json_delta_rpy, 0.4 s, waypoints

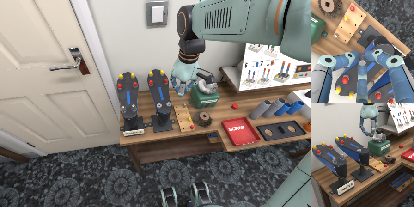R 399 40 252, 0 -1 -100, -12 99 -1, 12, tips 0 -13 146, 12 7 147, -13 7 146. Base. Head -9 52. Camera 54 198 647, 61 -10 -79, -16 -99 0

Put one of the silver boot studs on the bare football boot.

{"arm": {"position": {"x": -1.3, "y": 25.3, "z": -4.1}, "rotation": {"roll": 0.3, "pitch": 0.1, "yaw": 48.2}, "grip": 0.00, "thumb": {"thumb_x": 0.0, "thumb_y": 9.4, "thumb_z": -4.4}, "index": {"index_x": -15.1, "index_y": -8.4, "index_z": -9.1}, "middle": {"middle_x": 13.0, "middle_y": -7.0, "middle_z": -7.0}}, "base": {"forward": 0.1, "left": -0.1, "turn_left": 0.0}}
